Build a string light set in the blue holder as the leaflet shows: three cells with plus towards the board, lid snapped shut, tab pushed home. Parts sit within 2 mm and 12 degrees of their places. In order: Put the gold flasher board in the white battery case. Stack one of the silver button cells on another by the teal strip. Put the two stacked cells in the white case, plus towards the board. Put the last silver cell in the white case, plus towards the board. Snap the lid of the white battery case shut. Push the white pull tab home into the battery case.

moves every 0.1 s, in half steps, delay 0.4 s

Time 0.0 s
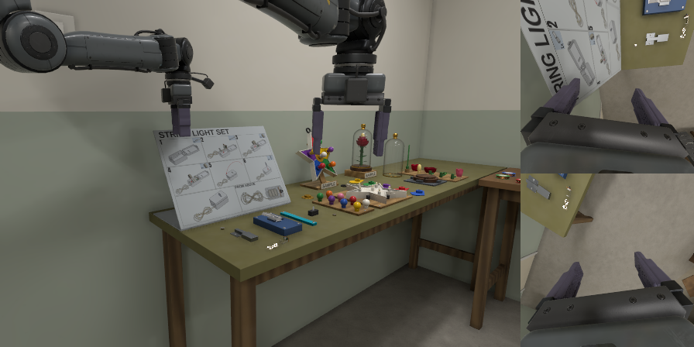C511 R538518391499600506599502489094e485464316 L447516477500600500539500408094e399470402

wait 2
R502500501501496498500
R506498502499490496500
R509498503500484494500
R513498505501476490500
R515498505500470487500
R517496506499464485500
R519494511500458483500
R521494512498452480500
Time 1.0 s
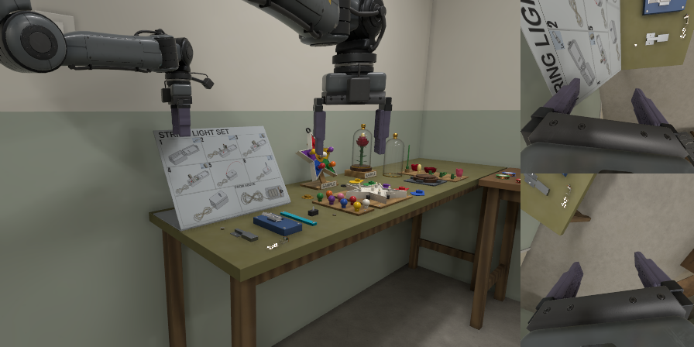C511 R540518391502600506600498498094e486464316 L447516477500600500539500408094e399470402

R521494514497446478500
R520494516496440475500e511502487
R519494519495432473500e511502487
R515494522491428471500e517500483
R514494522487424470500e520500480
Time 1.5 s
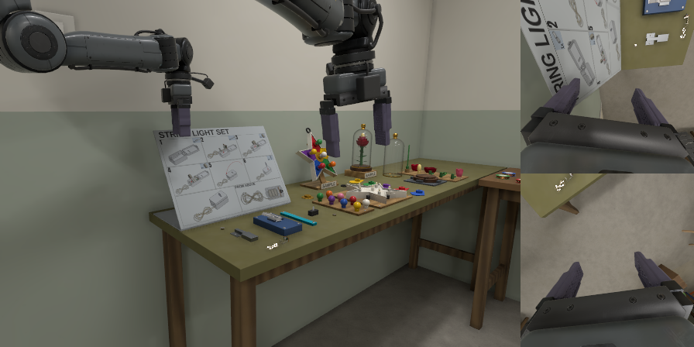C511 R545517394516598508591482538094e489465313 L447516477500600500539500408094e399470402

R508494524485418469500e520500480
R502494524482414468500e521500478
R498492525480412465500e523498476
R493490527479408463500e526496475
R489488526474406461500e530494477
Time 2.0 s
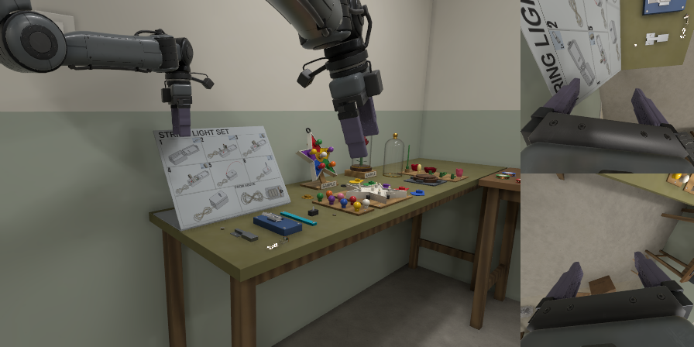C511 R549515399533593517539470587094e493465308 L447516477500600500539500408094e399470402

R483486524470404460500e533490478
R478484520469402457500e536488477
R474486514467402456500e534486476
R471492509465402454500e536484477
R465500503464402453500e536482477
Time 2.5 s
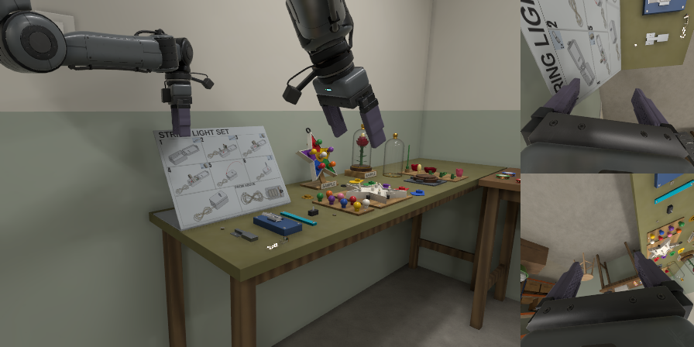C511 R548512406543584532450493586094e500464302 L447516477500600500539500408094e399470402

R462508493461402454500e536482477
R459514485459402454500e534480476
R458520475459402454500e533480473
R457528466458402456500e533478473
R458534456460404458500e531478473
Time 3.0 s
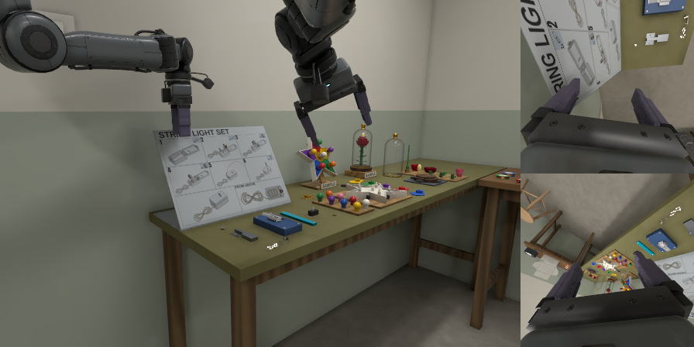C511 R539510409542579545411545505094e510460295 L447516477500600500539500408094e399470402

R460536445461406461500e529478472
R459540437460408463500e529476472
R461542429461408465500e526476473
R465542424462410470500e525476473
R470540417464414475500e522476474
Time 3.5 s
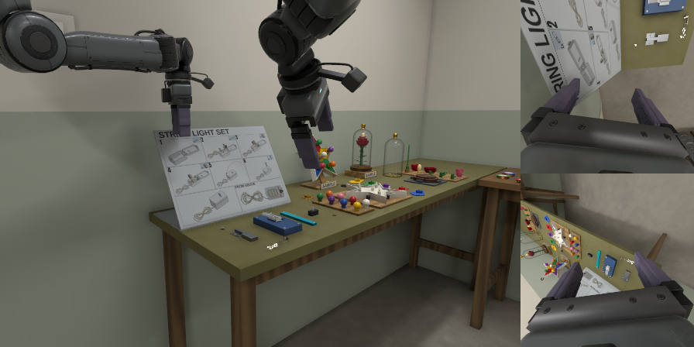C511 R528518400531582549472557422094e520454288 L447516477500600500539500408094e399470402

R471538413466418477500e520476473
R475536408467420480500e520478473
R478534407469424485500e518478474
R480530408471430487500e515478476
R481524410474434491500e512480477
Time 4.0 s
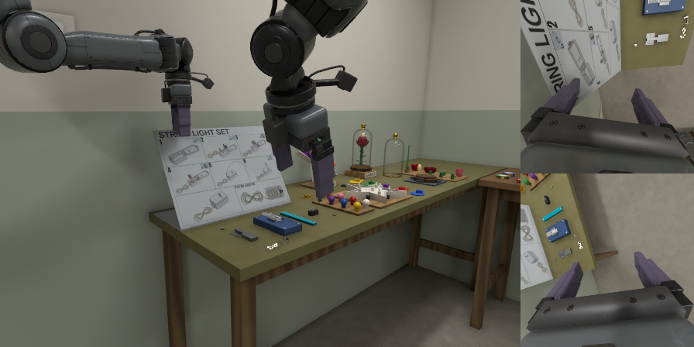C511 R518529379518590539558522422094e527447280 L447516477500600500539500408094e399470402

R482522413474438495500
R485518416477442498500
R489514422479448499500
R489512428481454500500
R489508437485458501500
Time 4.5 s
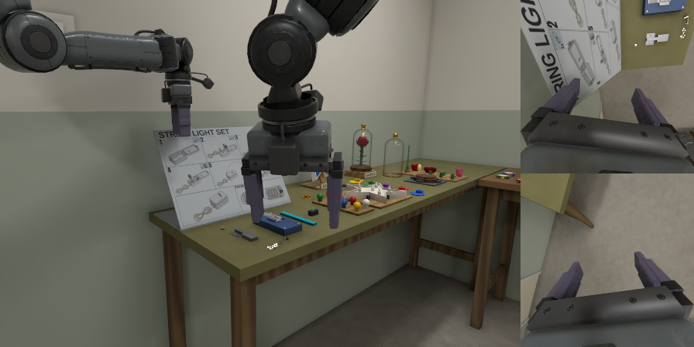C511 R511537353509597522597497475094e531441272 L447516477500600500539500408094e399470402

R491506442487464502500
R493504449487470502500
R494502462490476503500
R495502471493482502500
R498502476494488500500
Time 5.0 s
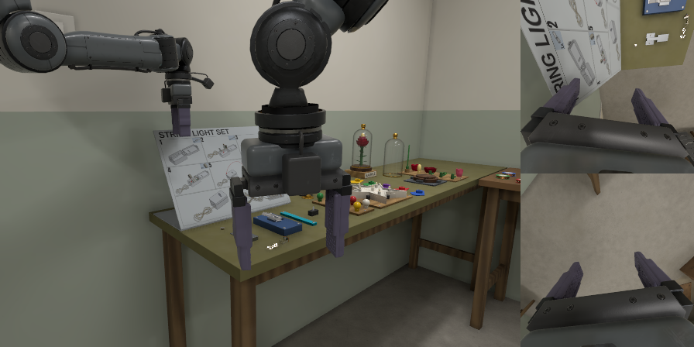C511 R508540333503600508597496522094e534436267 L447516477500600500539500408094e399470402

R498500487496492501500
R499500496
hold
hold
hold
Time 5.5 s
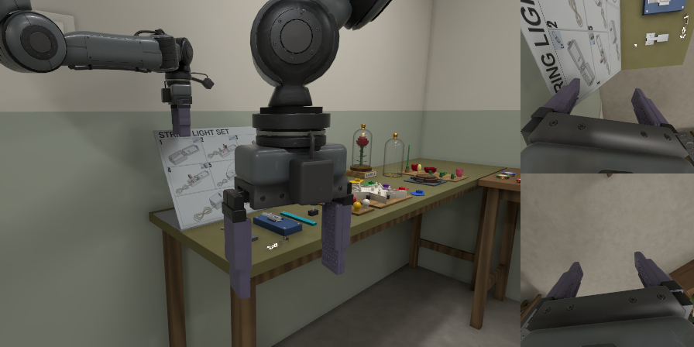C511 R507541324501600500592499540094e535434265 L447516477500600500539500408094e399470402

hold
L502498501502502501500
L505498504502508501500
L509496505504514501500
L514494507508520503500
L518492509510528501500
L521490512510534501500
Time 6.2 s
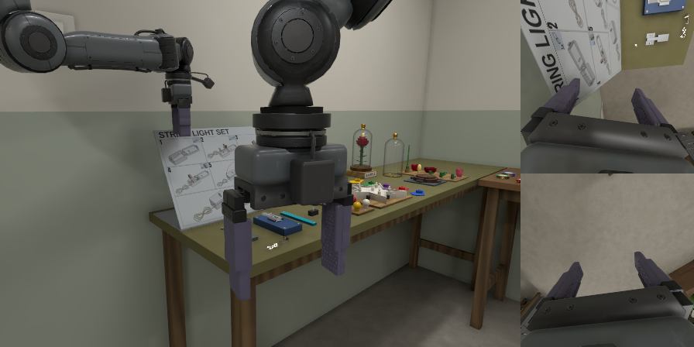C511 R507541324500600500591500541094e535434265 L447516478500600501538501407094e399470402

L526488511511538504500
L529486513514544507500
L534486512516550508500
L538484511518556510500
L541484510517562512500
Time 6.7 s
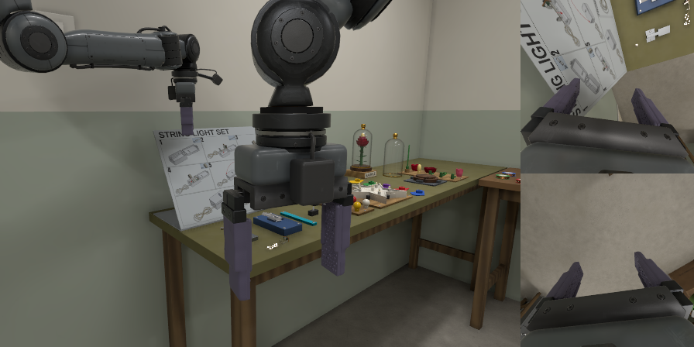C511 R507541324500600500591500541094e535434265 L452514480499600509513509401094e399470403

L546484508519566513500
L549484505520570516500
L552486502522574521500e499492521
L554486498524578523500e500492519
L555490490524584528500e494492517
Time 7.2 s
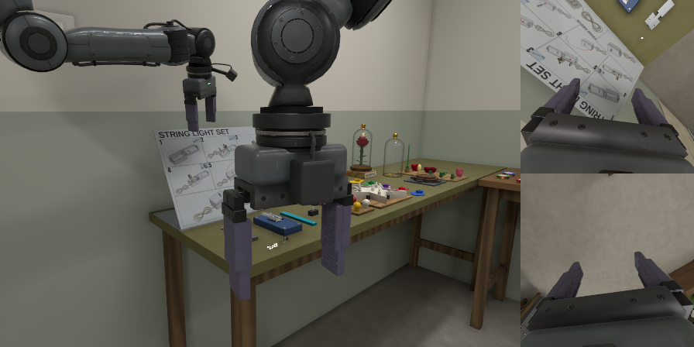C511 R507541324500600500591500541094e535434265 L462510483499597525460523411094e398469407

L555492488525588530500e491490518
L555498481526590535500e491490520
L554502473525590537500e491490520
L552508467526592539500e489490519
L549514464530594542500e488490521
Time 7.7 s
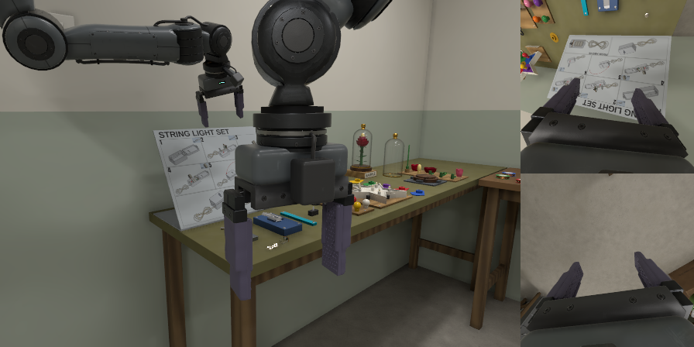C511 R507541324500600500591500541094e535434265 L477506482505589545407521469094e396466413

L543520456531594545500e488490521
L537528449532594547500e486488521
L533534444531596549500e486488521
L528538440533596550500e487488519
L524540432534596548500e489486519
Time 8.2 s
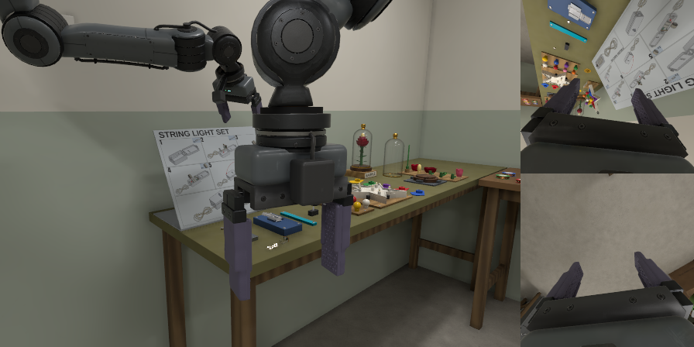C511 R507541324500600500591500541094e535434265 L491508473519579558418481554094e394463419

L520540424535596546500e491486520
L520538420536596542500e493486521
L518538413537596539500e495486520
L519532405539598535500e500484519
R500500500 L516528400539596529500e502484518
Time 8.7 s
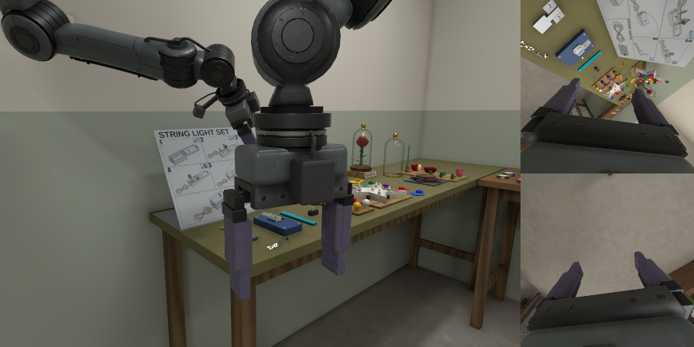C511 R507541324500600500591500541094e535434265 L499518456538573556506437578094e390459425

L511526396538594524500e504484518
L504524393538592520500e506482519
L496522392537592515500e509482518
L485522397536588513500e507482517
L475522402535584508500
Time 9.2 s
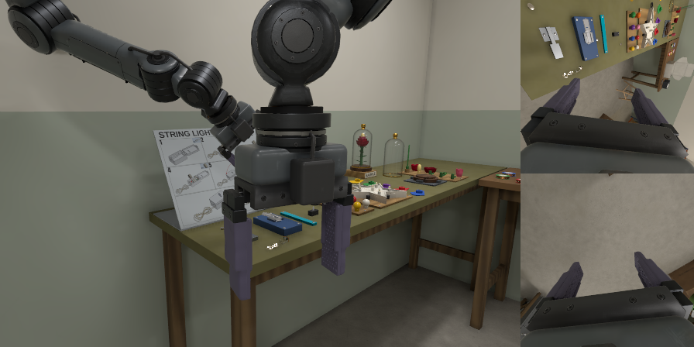C511 R507541324500600500591500541094e535434265 L504527430559571538574433510094e390455430

L467524408534582506500
L456524414533578503500
L450524421529574502500
L444522429528570499500
L442520437524566498500e507482515
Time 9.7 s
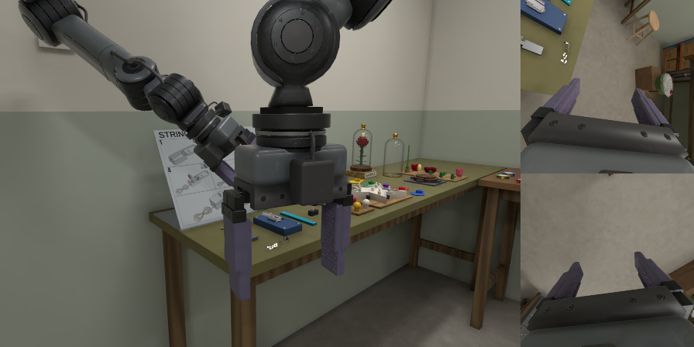C511 R507541324500600500591500541094e535434265 L500534402570571508554454430094e392450435

L438520442522560497500e507482515
L439518451521556495500e504484512
L439516457517552495500e502486511
L442512465512546496500e500486511
L447510471510540495500e501488509
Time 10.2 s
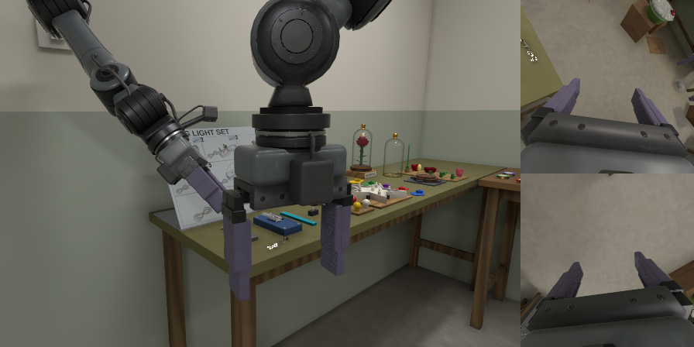C511 R507541324500600500591500541094e535434265 L485540382566572480495478403094e393446439

L450510474510536495500e502490507
L455508478508532494500e502492507
L460506482506528496500e502492507
L467504486506522496500e501492504
L475502491503516497500
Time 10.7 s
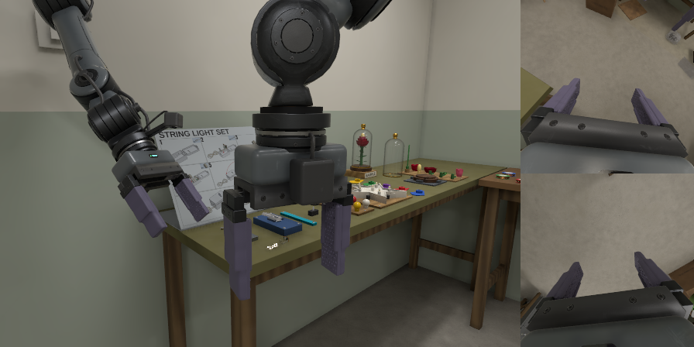C511 R507541324500600500591500541094e535434265 L469544372557573462452493413094e394442442

L481502493503510499500
L489502496503506499500
hold
hold
hold
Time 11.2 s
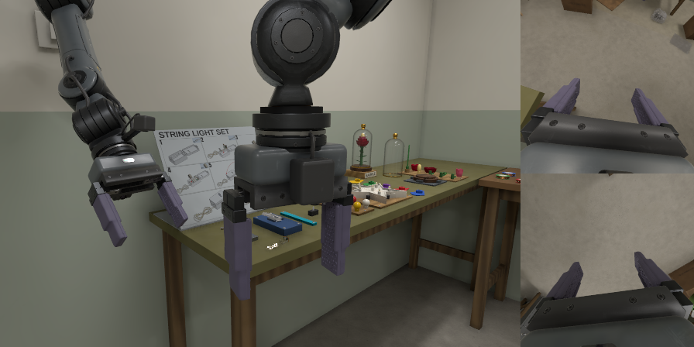C511 R507541324500600500591500541094e535434265 L459545368551573455434499425094e394440444

B500499501
B502497505
B506492511
B509487518
B512483525
B516479532
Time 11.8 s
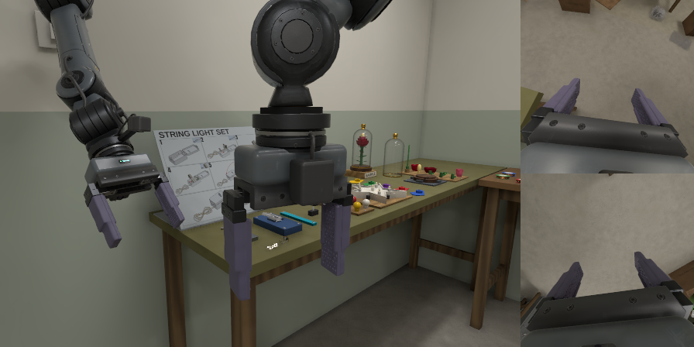C511 R507541324500600500591500541094e535434265 L458545367551573454433500426094e394440444

B519474538
B522470544
B525467550
B527464555
B530460560
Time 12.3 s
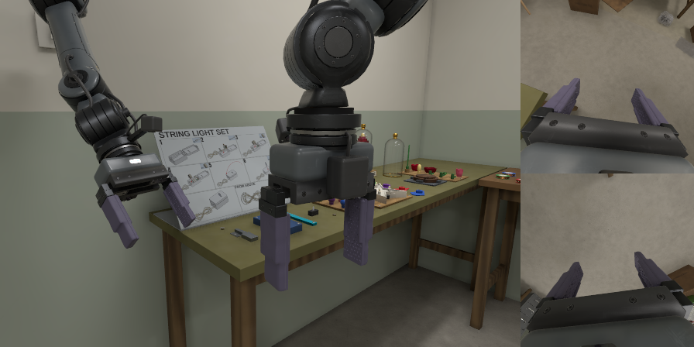C511 R516541330500600500587500549094e548434272 L464545368554573459440500420094e393440439

B533457564
B535455568
B537453572
B538451575
B540449578
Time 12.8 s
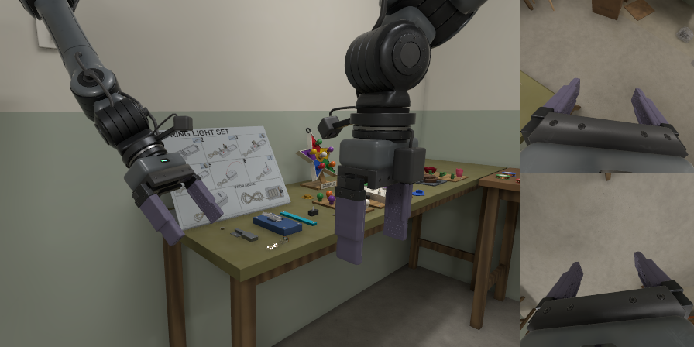C511 R537541345500600500575500566094e578434295 L478545372562573471458500409094e394440428

B542448580
B543447582
B543447582
B543446583
B542446583
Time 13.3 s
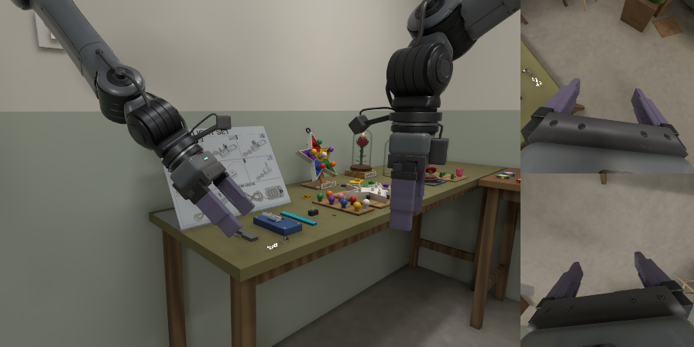C511 R559541373500600500553500585094e612434335 L495545382567573490485500401094e398440412

B542446583
B542447581
B541449579
B540450576
B538452574
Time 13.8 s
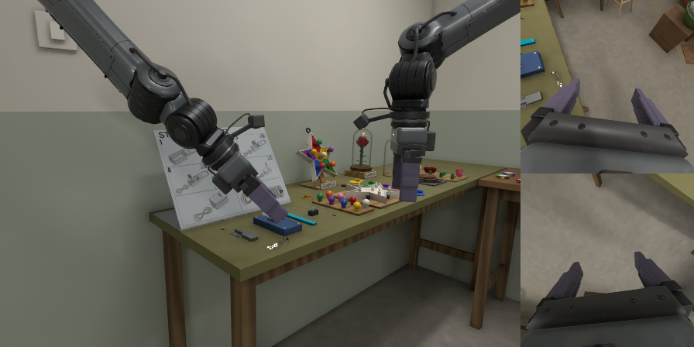C511 R573541410500600500524500597094e635434391 L509545399567573512517500401094e408440396

B536454571
B534456567
B532458562
B529461558
B526465553
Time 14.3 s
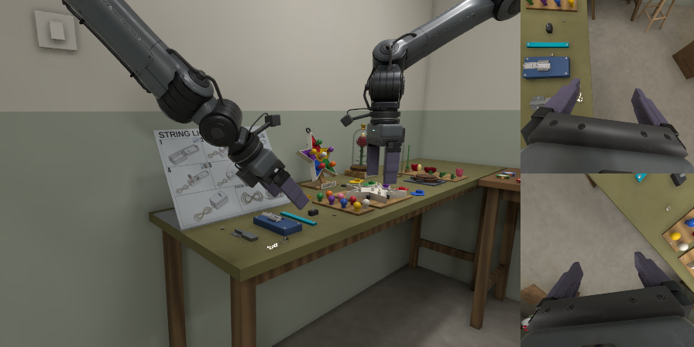C511 R575541448500600500494500600094e640434448 L517545418561573531545500411094e421440385

B523469547
B521472541
B518476536
B514480530
B511485523
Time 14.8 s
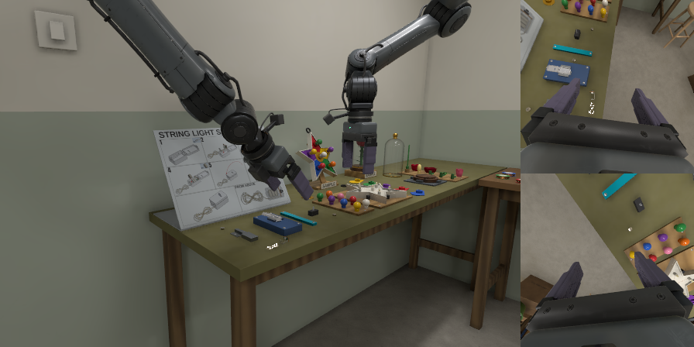C511 R569541475500600500472500596094e632434492 L520545433552573544564500423094e434440379

B508489516
B504494509
hold
hold
hold
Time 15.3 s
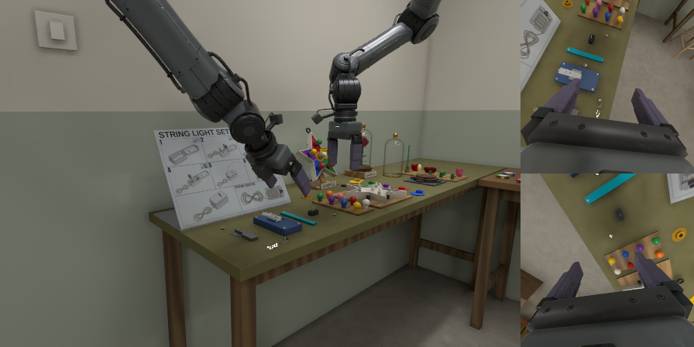C511 R563541488500600500461500592094e623434515 L519545441547573550573500431094e441440378

hold
hold
hold
R500502500 L500502500
R500512500e500512500 L500512500e500512500
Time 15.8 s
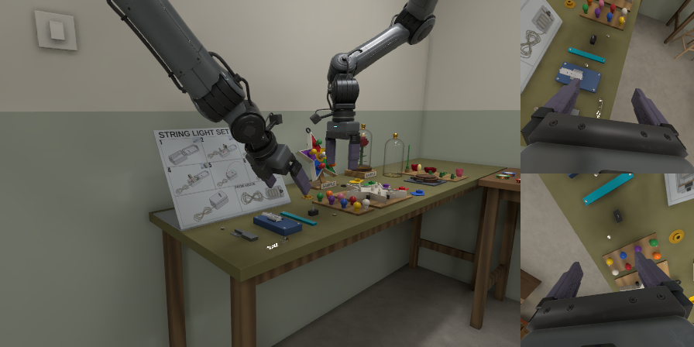C511 R562541489500600500460500592094e622434517 L519545441546573550573500432094e442440377

R500528500e500528500 L500526500e500528500
R501542498e500540500 L501542498e500540500
R500550500e499546497 L500550500e504546501
R500546500e499544497 L500548500e504544501
R500540500e500540500 L500542500e502540501
R500538500e500538500 L500538500e500538500
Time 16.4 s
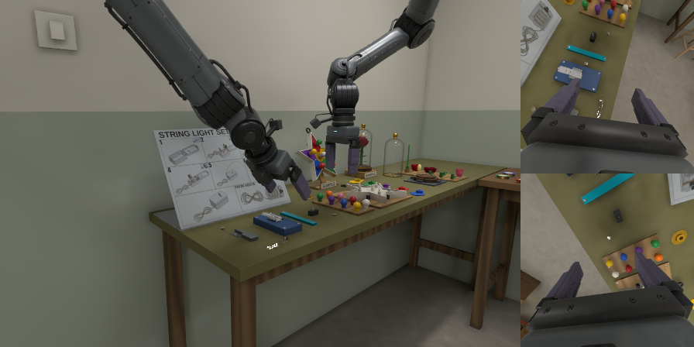C511 R563545489500600500460500592094e621437517 L519549441546573550573500432094e442443378

R500538500e500538500 L500538500e500538500
R499536502e499536502 L500534500e498536499
R500524500e503532503 L500524500e492530497
R500508500
hold
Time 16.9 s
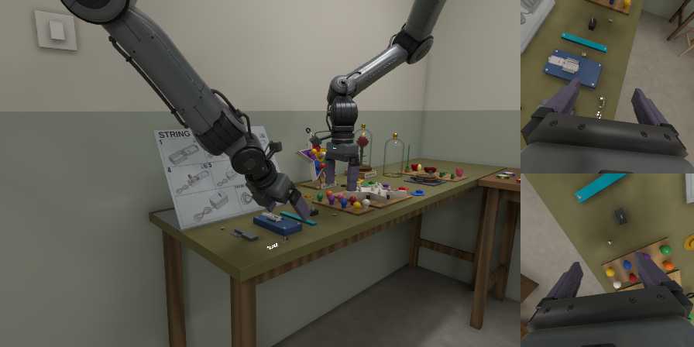C511 R563558489500600500460500592094e621449517 L519562441546573550573500432094e443455378

hold
hold
hold
L501516504500500500497
L500530506500498500500
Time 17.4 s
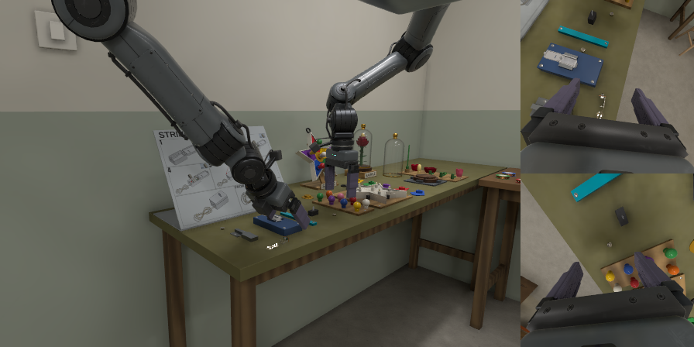C511 R562562489500600500460500592094e622455517 L519566441546573550573500432094e442461377

L502536507
L500534506500498500500
L499528504
L499520502500500500497
L500512500
L500504500500500500497
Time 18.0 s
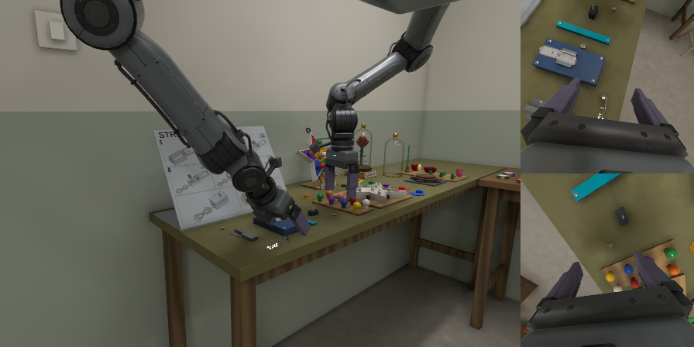C511 R563562489500600500460500592094e622455517 L519571442546573551574500433094e445464379

hold
L500500500500500500497
hold
L500500500500500500497
hold
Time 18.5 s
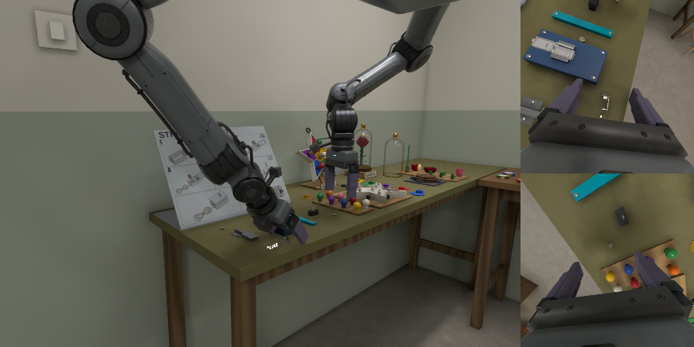C511 R563562489500600500460500592094e622455517 L519576443546573551574500433085e447467380

L500500500500500500497
hold
L500500500500500500497
hold
L500500500500500500497
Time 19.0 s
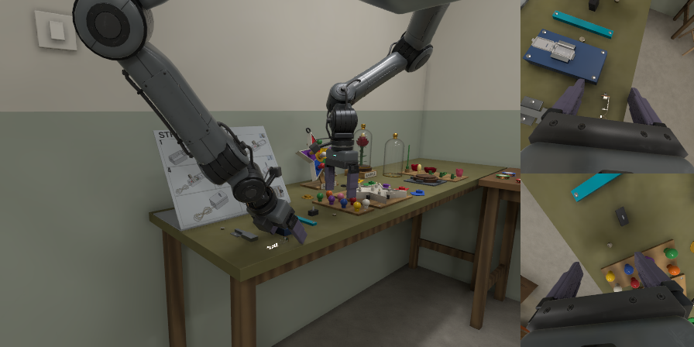C511 R563562489500600500460500592094e622455517 L519576443546573551574500433079e447467380

hold
L500500500500500500497
hold
L500500500500500500497
hold
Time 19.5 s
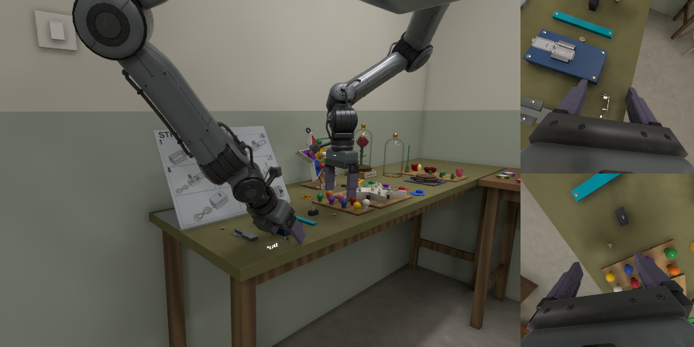C511 R563562489500600500460500592094e622455517 L519576443546573551574500433070e447467380

L500500500500500500497
hold
L500500500500500500497
hold
L500500500500500500497
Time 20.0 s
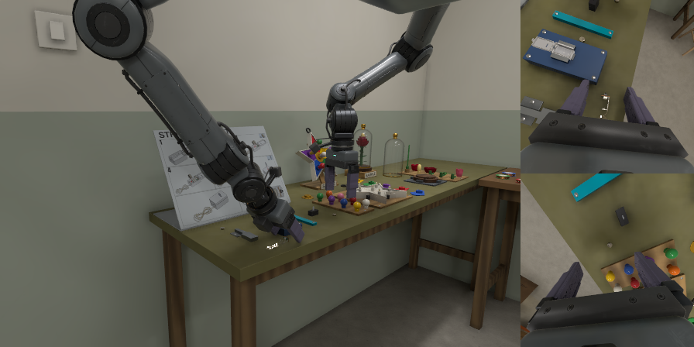C511 R563562489500600500460500592094e622455517 L519576443546573551574500433061e447467380

hold
L500500500500500500497
hold
L500500500500500500497
hold
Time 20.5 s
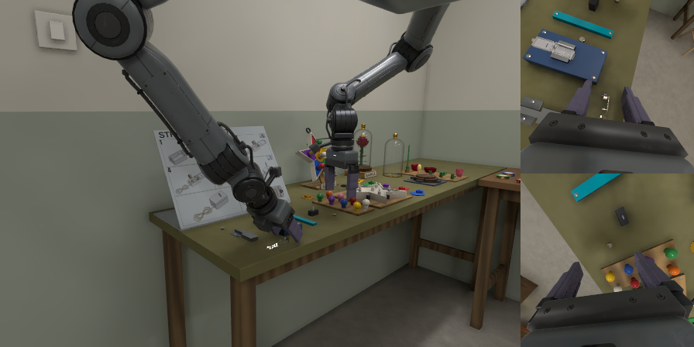C511 R563562489500600500460500592094e622455517 L519576443546573551574500433055e447467380

L500500500500500500497
hold
L500500500500500500497
hold
L500500500500500500497
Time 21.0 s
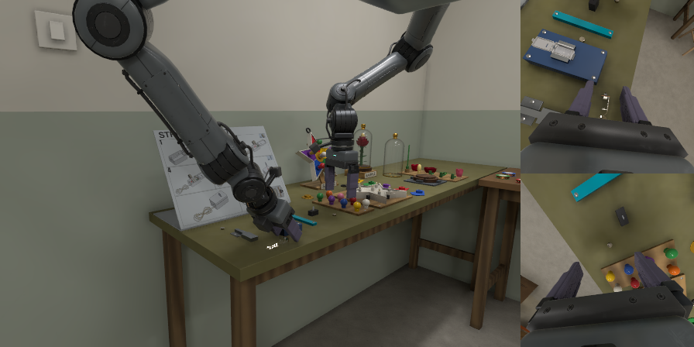C511 R563562489500600500460500592094e622455517 L519576443546573551574500433049e447467380

hold
L500500500500500500497
hold
L500500500500500500497
hold
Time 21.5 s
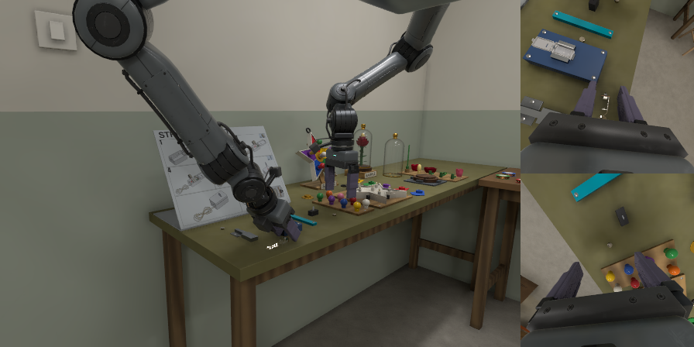C511 R563562489500600500460500592094e622455517 L519576443546573551574500433040e447467380

L500500500500500500497
hold
L500500500500500500497
hold
L500500500500500500497
